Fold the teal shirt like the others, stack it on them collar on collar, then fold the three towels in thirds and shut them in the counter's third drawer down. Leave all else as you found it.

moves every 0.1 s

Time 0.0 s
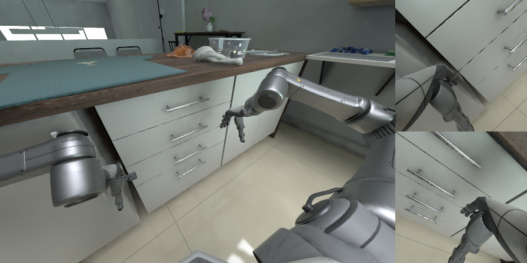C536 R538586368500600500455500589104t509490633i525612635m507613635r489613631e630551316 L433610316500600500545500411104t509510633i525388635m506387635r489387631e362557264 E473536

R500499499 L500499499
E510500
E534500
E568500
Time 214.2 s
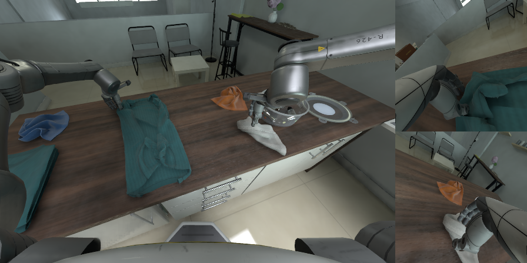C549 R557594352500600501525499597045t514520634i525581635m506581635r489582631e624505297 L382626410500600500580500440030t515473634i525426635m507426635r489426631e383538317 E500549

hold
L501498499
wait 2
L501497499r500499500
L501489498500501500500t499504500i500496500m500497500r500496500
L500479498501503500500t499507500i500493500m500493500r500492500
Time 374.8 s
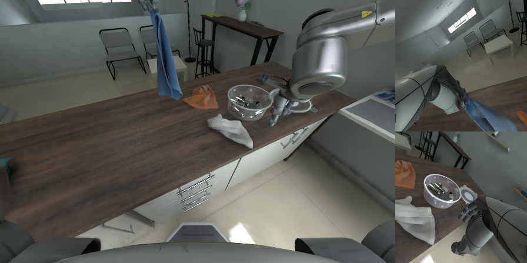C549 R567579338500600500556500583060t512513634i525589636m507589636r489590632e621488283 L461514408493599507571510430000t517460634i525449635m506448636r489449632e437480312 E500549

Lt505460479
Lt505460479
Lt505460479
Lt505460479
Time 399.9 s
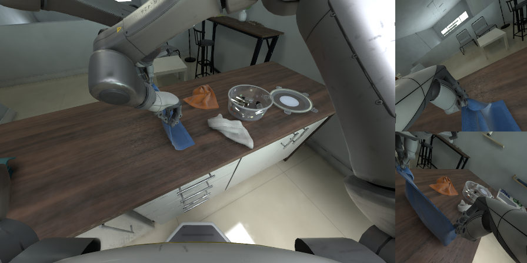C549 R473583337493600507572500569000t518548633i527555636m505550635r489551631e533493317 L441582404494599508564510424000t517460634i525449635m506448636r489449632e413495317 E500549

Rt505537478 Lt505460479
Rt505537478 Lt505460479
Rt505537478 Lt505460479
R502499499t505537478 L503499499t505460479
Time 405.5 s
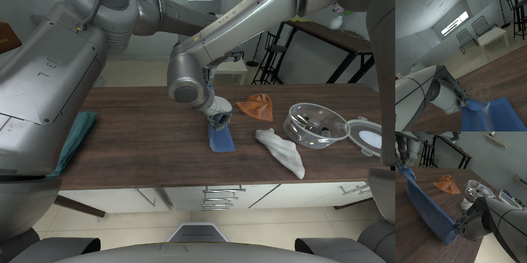C549 R515588337497600509593500536000t518548633i527555636m505550635r489551631e563492320 L512588411497599510527510404000t517460634i525449635m506448636r489449632e457510329 E500549

R483514498500498500500t505537478 L482514498t505460479
R484514498501498500500t505537478 L484514498t505460479
R484514498501497500500t505537478 L484514498t505460479
R484514498t505537478 L483514498t505460479
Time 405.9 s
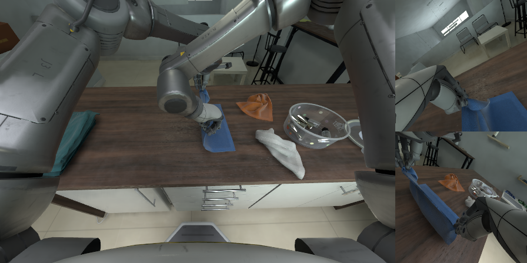C549 R508595337497600509592499539000t518548633i527555636m505550635r489551631e555496323 L505594411497599510527510404000t517460634i525449635m506448636r489449632e452510330 E500549

R483514498500498501500t505537478 L483514498t505460479
R483515498500498501500t505537478 L483514498t505460479
R484515498500498500500t505537478 L484514498t505460479
R484514498500498500500t505537478 L484513498t505460479
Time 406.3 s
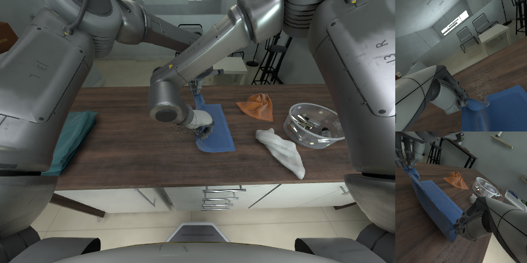C549 R501601337496600509591500541000t518548633i527555636m505550635r489551631e547501325 L499601411497599510527510404000t517460634i525449635m506448636r489449632e448512331 E500549

R484514498500497500500t505537478 L483514498t505460479
R484514498t505537478 L483514498t505460479
R485515499500498501500t505537478 L485515498t505460479
R485515499t505537478 L485514498t505460479
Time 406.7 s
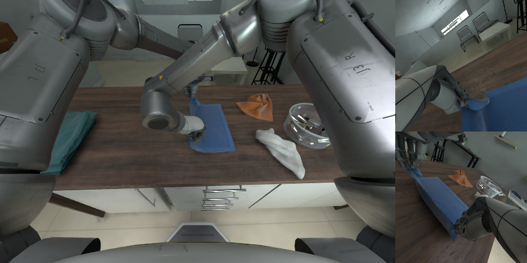C549 R494608337496600508590500544000t518548633i527555636m505550635r489551631e540507327 L492607411497599510527510404000t517460634i525449635m506448636r489449632e444514332 E500549

R486515498501498500500t505537478e482512501 L485514498t505460479
R486514498t505537478e482512500 L485515498t505460479
R485514498t505537478e484514501 L485515498t505460479
R485515498500499501500t505537478e485514501 L485515499t505460479
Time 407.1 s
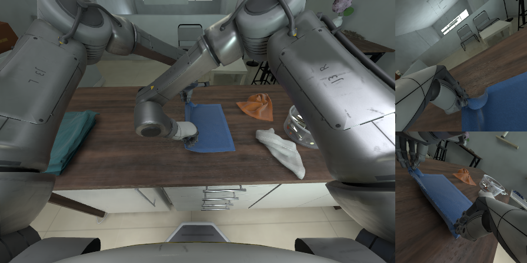C549 R487614337496600509589499545000t518548633i527555636m505550635r489551631e532512327 L485614410497599510527510404000t517460634i525449635m506448636r489449632e440516332 E500549

R486515498500498501500t505537478e486515501 L485514499t505460479
R486515498t505537478 L485515498t505460479
R485515499t505537478 L486515498t505460479
R486515499500499500500t505537478 L486515498t505460479
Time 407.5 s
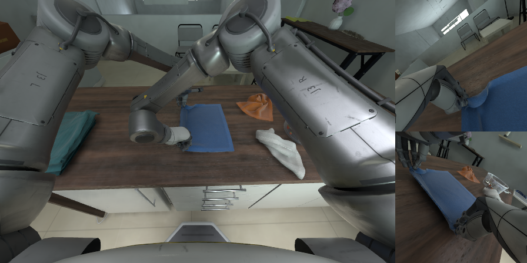C549 R481621336496600509589500546000t518548633i527555636m505550635r489551631e526518327 L479620410498599510527510404000t517460634i525449635m506448636r489449632e437519333 E500549

R486515498500498500500t505537478 L485515498t505460479
R487513498t505537478 L487513498t505460479
R492507499t505537478 L493507499t505460479
Rt505537478 Lt505460479
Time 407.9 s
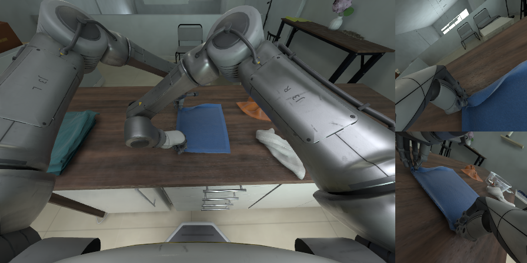C549 R476626336496600509588499548000t518548633i527555636m505550635r489551631e521523326 L474625410498599510527510404000t517460634i525449635m506448636r489449632e434522333 E500549

Rt505537478 Lt505460479
Rt505537478 Lt505460479
Rt505537478 Lt505460479
Rt505537478 Lt505460479
Rt505537478 Lt505460479
Rt505537478 Lt505460479
Rt505536479i491475487 Lt505460479
Rt503527486i494483492m500495496r500505500 Lt505460479
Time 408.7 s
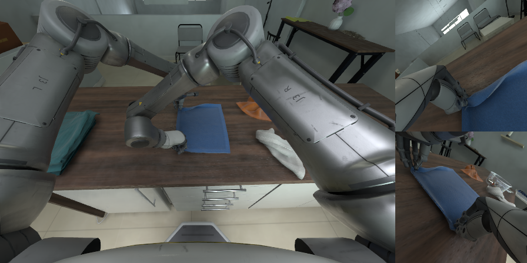C549 R476626336496600509588500548000t518548633i527555636m505550635r489551631e521523326 L474625410497599510527510404000t517460634i525449635m506448636r489449632e434522334 E500549

Rt499503496i498503499m501511501r500516501 Lt505460479
Rt497483501i500514500m501523503r500519500 Lt505460479
Rt496478501i501517500m501519501r500513500 Lt505460479
Rt496478501i499516498m501515499r500509499 Lt505460479
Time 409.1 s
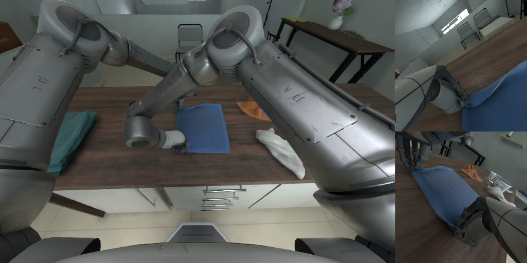C549 R476626336496600509588500548017t516535634i526567636m506569637r489569632e521523326 L474625410497599510527510404000t517460634i525449635m506448636r489449632e434522334 E500549

Rt498491500i499507499m501505498 Lt505460479
Rt500499500m500502500 Lt505460479
Ri500498500 Lt505460479
Lt505460479
Lt505460479
Lt505460479
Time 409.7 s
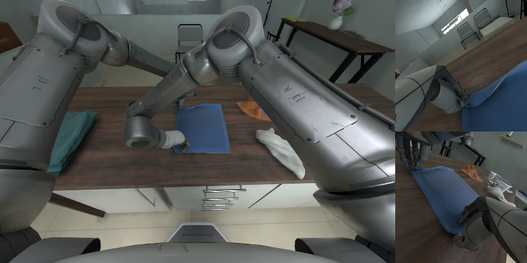C549 R476626336496600509588500548030t515527634i525574635m506574635r489574631e521523326 L474625410497599510527510404000t517460634i525449635m506448636r489449632e434522334 E500549

Lt505460479
R501498499t500498501i500502501m500502500r500502500 Lt505460479
R500484498500497500500 Lt505460479
R500469499500494501500t500499500 Lt505460479
R512469507500491500500 Lt505460479
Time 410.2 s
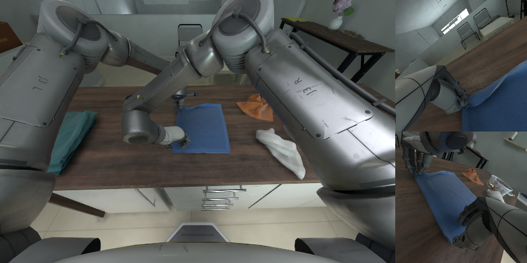C549 R476620336495599509586500551034t514526635i525576636m506576635r489576631e523518325 L474625410497599510527510404000t517460634i525449635m506448636r489449632e434522333 E500549

R525479516500488499500 Lt505460479
R533486522499487499500 Lt505460479
R534488522499487499500 Lt505460479
R534488521499487499500 Lt505460479
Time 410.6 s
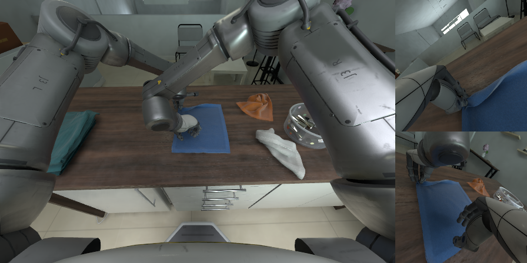C549 R489612345495600506573500568034t515526634i525576636m506576635r489576631e537510327 L474625410497599510527510404000t517460634i525449635m506448636r489449632e434522333 E500549

R533487521499486499500 Lt505460479
R533487521499486499500 Lt505460479
R533487521500487499500e540487497 Lt505460479
R534488522500487499500e540488495 Lt505460479
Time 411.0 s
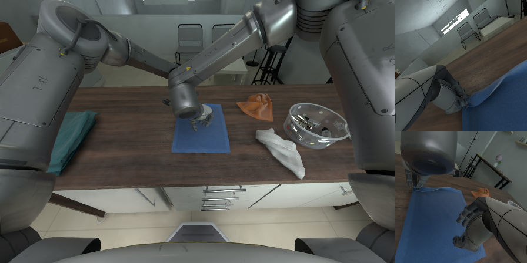C549 R503607355495600504558500581034t515526634i525576636m506576635r489576631e555503327 L474625410497599510527510404000t517460634i525449635m506448636r489449632e434522333 E500549

R532488522499487499500 Lt505460479
R527494527500488499500 L500499498500501500500t505460479
R520500533501489499500 L500499499499502500500t505460479
R515504536501490498500 L499499499499503500500t505460479
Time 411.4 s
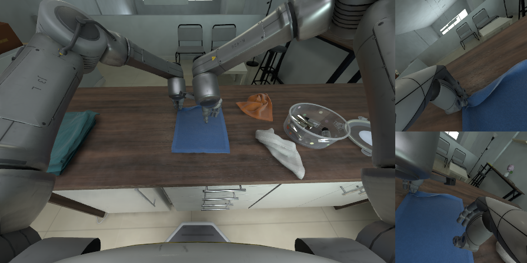C549 R513606368496600502543500590034t515526634i525576636m506576635r489576631e570502325 L474625410497600509525509404000t517460634i525449635m506448636r489449632e433522334 E500549

R514504536501490498500 L499499499500503500500t505461479
R514504536501490499500 L500499499500504500500t505461479e501502501
R514504536502489500500 L501499499500504500500t505461479
R515504537502489499500 L500499499500503500500t505460479
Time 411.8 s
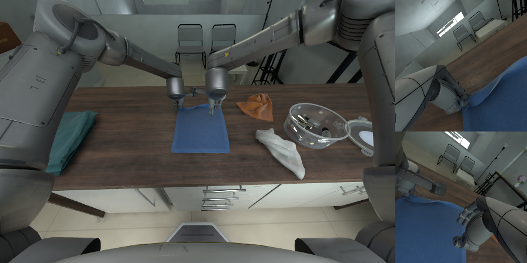C549 R520608383498600503528498596034t515526634i525576636m506576635r489576631e577506326 L474625410498600509520509403000t517460634i525449635m506448636r489449632e433521333 E500549

R515504536502490499500 L499499498499503500500t505460479
R514504537501490499500 L499499498499503499500t505461479
R514505536501490499500e508518505 L500499499500503499500t505461479
R514504536502490500500e507519505 L500499499500504500500t505461479
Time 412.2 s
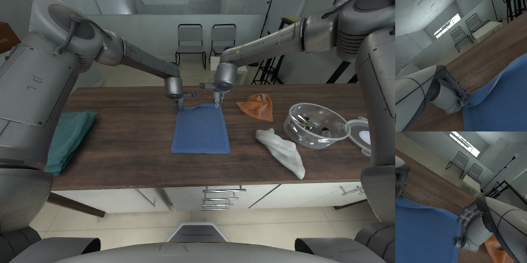C549 R526610399500600503513497599034t515526634i525576636m506576635r489576631e582513327 L474625410499600508516508402000t517460634i525449635m506448636r489449632e431521333 E500549

R514504536502490500500e507522506 L499499499500504500500t505461479
R514504537502489500500 L499499499500503500500t505461479
R513504535501490500500 L500499499499503500500t505461479
R508503523501494500500 Lt505461479
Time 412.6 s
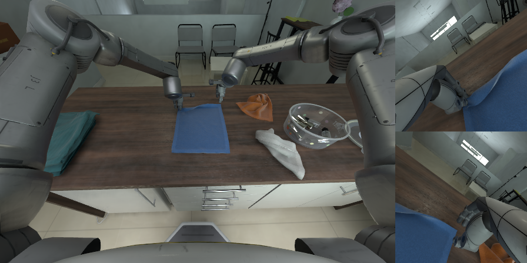C549 R532612414500600504498496600034t515526634i525576636m506576635r489576631e586522329 L474625410499600507511507401000t517460634i525448635m506448636r489449632e429521333 E500549

R502500508 Lt505461479
Lt505461479
R498498498501500500500 Lt505461479
Lt505461479
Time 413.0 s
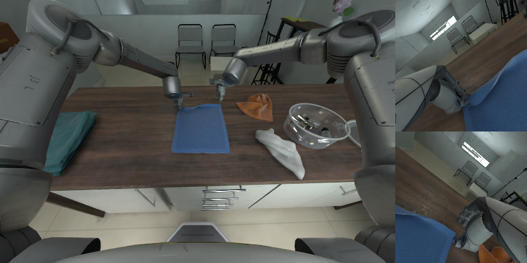C549 R532612415500600505497495600034t515526634i525576636m506576635r489576631e586523329 L474625410499600507511507401000t517460634i525448635m506448636r489449632e429521333 E500549

Lt505461479
Lt505461479
R499500499 L499500498t505461479
Lt505461479
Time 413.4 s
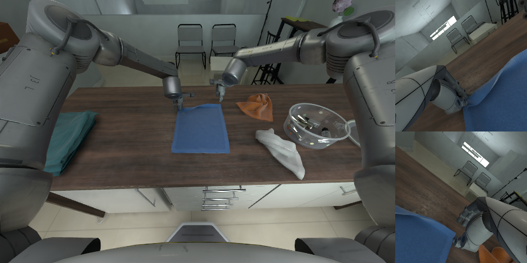C549 R532613415500600505497495600034t515526634i525576636m506576635r489576631e586523329 L474626410499600507511507401000t517460634i525448635m506448636r489449632e429521333 E500549

R499499498 Lt505461479
Lt505461479
L500499499t505461479
R500504499 Lt505461479
R502515500500501500500 Lt505461479
R503524501 Lt505461479
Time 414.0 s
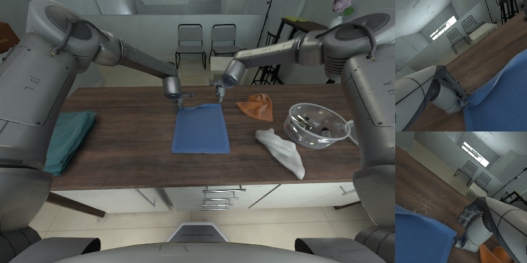C549 R533615416500600505498495600034t515526634i525576636m506576635r489576631e585525330 L474626410499600507511507401000t517460634i525448635m506448636r489449632e429521333 E500549

R504527501501501500500 Lt505461479
R503524500 Lt505461479
R501517499501501500500 Lt505461479
R500512499 Lt505461479
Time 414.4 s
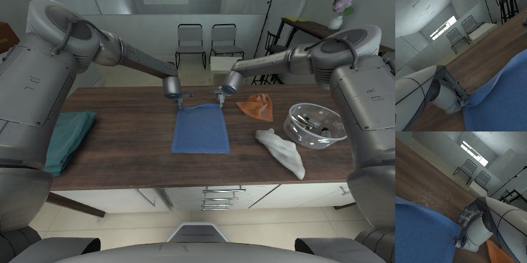C549 R534626416500600506499494600034t515526634i525576636m506576635r489576631e584531331 L474626410499600507511507401000t517460634i525448635m506448636r489449632e429521333 E500549

R499510499 Lt505461479
R500508498 Lt505461479
R500504498 Lt505461479
Lt505461479
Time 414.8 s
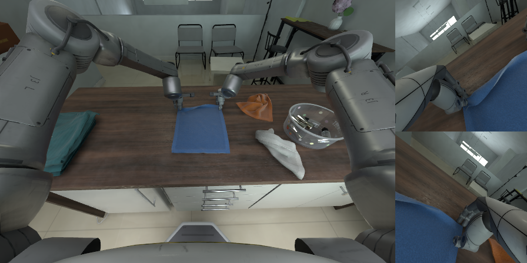C549 R534628417500600506499494600033t515527634i525576636m506576635r489576631e583533332 L474626410499600507511507401000t517460634i525448635m506448636r489449632e429521333 E500549

Lt505461479
Rt500498501 Lt505461479
Rt500502501i500495500m500497500r500497500 Lt505461479
R500503497t501504501i500493500m500495500r500496500 Lt505461479
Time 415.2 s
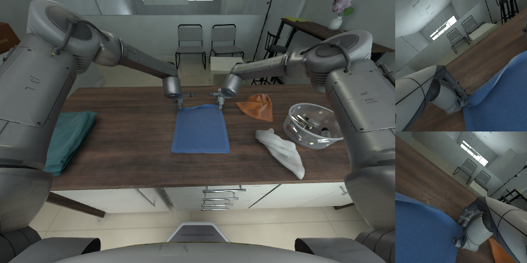C549 R534628417500600506499494600030t515527634i525573636m506574635r489574631e583533333 L474626410499600507511507401000t517460634i525448635m506448636r489449632e429522333 E500549

Rt501505500i500493500m500495500r500496500 Lt505461479
R500503496t501506500i500493500m500495500r500496500 Lt505461479
Rt501506500i500493500m500495500r500496500 Lt505461479
R500503497i500493500m500495500r500496500 Lt505461479
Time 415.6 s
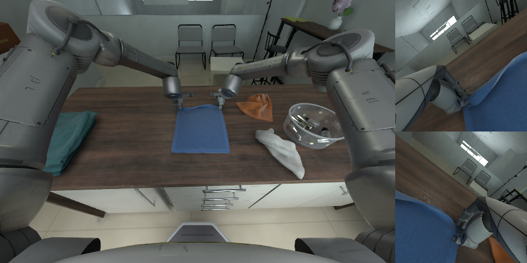C549 R534628416500600506499494600019t515531635i525566636m506569636r489570631e583532332 L474626410499600507511507401000t517460634i525448635m506448636r489449632e429522333 E500549

R500503496t501506500i500492500m500494500r500496500 Lt505461479
R500503496t501507499i500492499m500494499r500496500 Lt505461479
R500503496t501506500i500491499m500494500r500496500 Lt505461479
Rt501506500i500492499m500495500r500496500 Lt505461479
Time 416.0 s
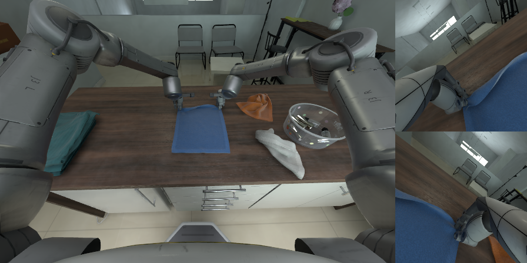C549 R534628415500600506499494600005t516537635i526556636m506561635r489564631e584532332 L474626410499600507511507401000t517460634i525448635m506448636r489449632e429522333 E500549

R500503497t501505500m500495500r500496500 Lt505461479
R500503496t500502499m500494499r500495500 Lt505461479
R500504496m500495500r500495500 Lt505461479
R499504496m500495500r500495500 Lt505461479
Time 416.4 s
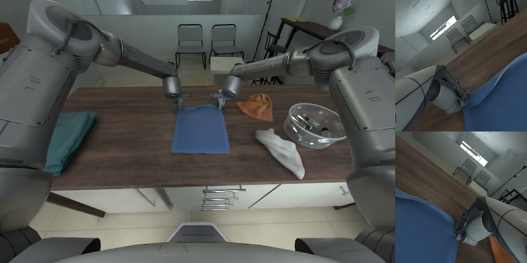C549 R534628414500600506499494600000t517538634i526554636m506556636r489558631e584531332 L474626410499600507511507401000t517460634i525448635m506448636r489449632e429522333 E500549

R499503495i499497499m500497500r500495500 Lt505461479
Rt502516495i497490496m500496497r500494500 Lt505461479
Rt504531487i494482491m499492494 Lt505461479
Rt506542478i492476487m499488492 Lt505461479
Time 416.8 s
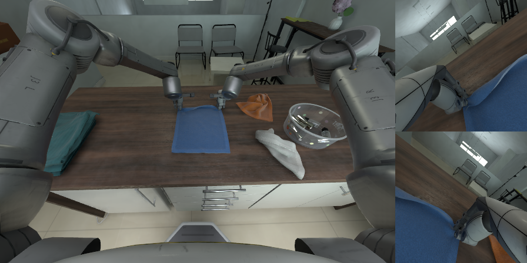C549 R534628413500600506499494600000t517540634i526552635m506554634r489552631e584531332 L474626410499600507511507401000t517460634i525448635m506448636r489449632e429521333 E500549

Rt506541479 Lt505461479
Rt505539479 Lt505461479
Rt505539479 Lt505461479
Rt505539478m500489494 Lt505461479
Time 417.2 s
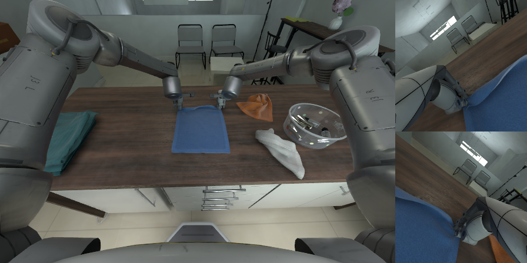C549 R534628413500600506499494600000t517542634i526553635m506553634r489552631e584531332 L474626410499600507511507401000t517460634i525448635m506448636r489449632e429522333 E500549

Rt505539478 Lt505461479
Rt505539478 Lt505461479
Rt505540479 Lt505461479
Rt505540479 Lt505461479
Rt505540478 Lt505461479
R500502498t505540478m497488494 L500499499501500500500t505461479
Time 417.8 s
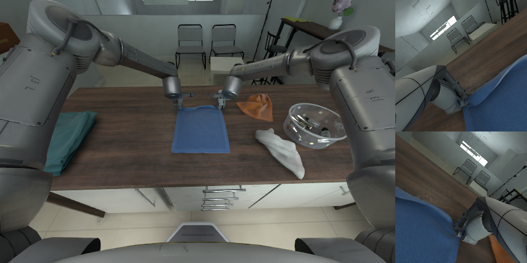C549 R534628413500600506499494600000t517542634i526553635m508554634r489552631e584531332 L474626410499600507511508401000t517460634i525448635m506448636r489449632e429522333 E500549

R500498496501500500500t505540478 L500497498502501500500t505461479
R501493494503500500500t505540478e499493499 L500494497503501500500t505461479
R500490492504500500500t505539479e499489498 L499492496503502500500t505461479
R500487492505500500500t504532481 L499491495504502501500t505461479
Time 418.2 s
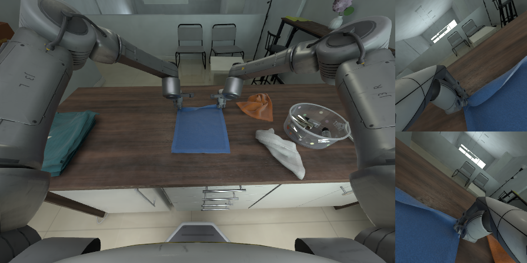C549 R534625411499599510499490599000t519550632i527554636m505544630r489551631e585527330 L474623409499599511509511401000t517460634i525448635m506448636r489449632e429519332 E500549

R500486492504500500500t504531481m500498499 L499491495504501501500t505461479
R501488492504500500500t504531481i491475487 L500492495503501501500t505461479
R500489490504500500500t504531481 L499493492503502500500t505461479
R499490487504500500500t504531481 L499492489504502500500t505461479
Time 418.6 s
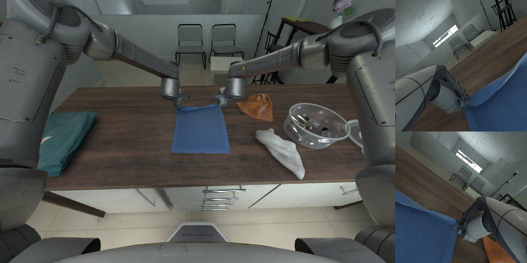C549 R534621408499599517499483599000t519550632i527554636m505544630r489551631e587523329 L473620407499599517507517402000t517460634i525449635m506448636r489449632e428515331 E500549

R499491485504501499500t502522489i494484492m501503502r500505500 L499492486505502500500t505461479
R499491485505501500500t502522489 L500492485505501501500t505461479
R500491485505500500500t504520490i494485493m501503501 L500493486504501501500t505461479
R500492485504500500500t504520488i494485492m500500499 L500493487504502501500t505461479e499494497
